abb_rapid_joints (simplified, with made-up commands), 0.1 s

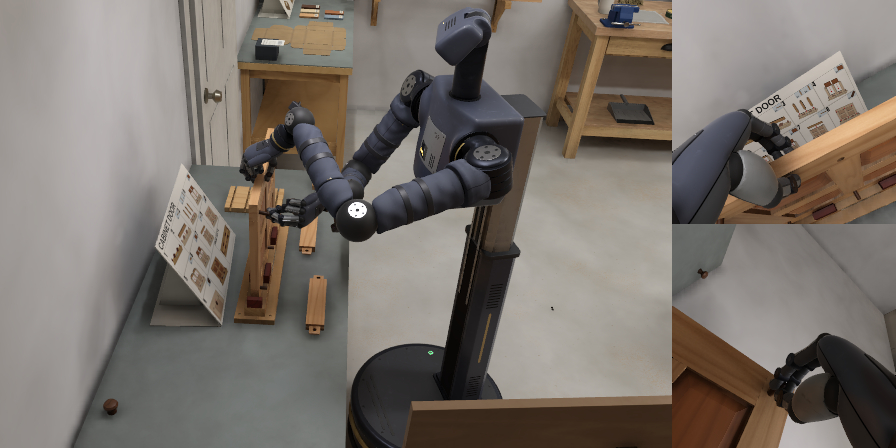R joints 28 12 -62 114 -41 -55 -30, 546 41 329, 96 -28 3, 28 96 0, 0, tips 12 43 123, 24 52 125, 6 52 123, -10 43 56, -22 42 51. L joints 76 11 -66 94 48 -86 62, 556 -87 360, -4 -17 -99, -97 26 0, 18, tips 16 -30 125, 24 -62 125, 7 -63 125, -10 -43 56, -22 -41 51. Torso joints 791. Base. Camera 759 1440 1268, -22 -80 -56, -97 23 5
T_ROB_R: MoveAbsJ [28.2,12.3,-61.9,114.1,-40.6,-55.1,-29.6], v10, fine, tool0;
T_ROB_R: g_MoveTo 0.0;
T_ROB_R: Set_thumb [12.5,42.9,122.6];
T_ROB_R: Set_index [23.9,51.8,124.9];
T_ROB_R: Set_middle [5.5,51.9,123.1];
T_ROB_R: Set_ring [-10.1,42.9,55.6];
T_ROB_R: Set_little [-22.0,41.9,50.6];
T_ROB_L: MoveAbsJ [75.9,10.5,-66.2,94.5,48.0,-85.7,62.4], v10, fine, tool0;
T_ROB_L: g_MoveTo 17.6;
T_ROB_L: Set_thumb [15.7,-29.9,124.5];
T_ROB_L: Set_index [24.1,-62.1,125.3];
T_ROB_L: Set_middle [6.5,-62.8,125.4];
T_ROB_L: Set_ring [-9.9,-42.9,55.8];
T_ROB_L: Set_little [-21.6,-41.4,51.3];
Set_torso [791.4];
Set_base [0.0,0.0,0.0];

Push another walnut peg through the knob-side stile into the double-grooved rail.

T_ROB_R: MoveAbsJ [28.3,12.3,-61.9,113.9,-40.5,-55.0,-29.5], v10, fine, tool0;
T_ROB_R: g_MoveTo 0.3;
T_ROB_R: Set_thumb [15.7,47.3,121.9];
T_ROB_R: Set_index [22.7,47.7,123.9];
T_ROB_R: Set_middle [5.5,50.4,122.8];
T_ROB_R: Set_ring [-10.6,42.5,56.0];
T_ROB_R: Set_little [-21.4,41.1,51.1];
T_ROB_L: g_MoveTo 2.6;
T_ROB_L: Set_thumb [17.2,-42.0,121.4];
T_ROB_L: Set_index [22.8,-54.3,122.8];
T_ROB_L: Set_middle [6.0,-58.2,123.2];
T_ROB_L: Set_ring [-10.1,-42.4,56.1];
T_ROB_L: Set_little [-21.1,-41.1,51.8];
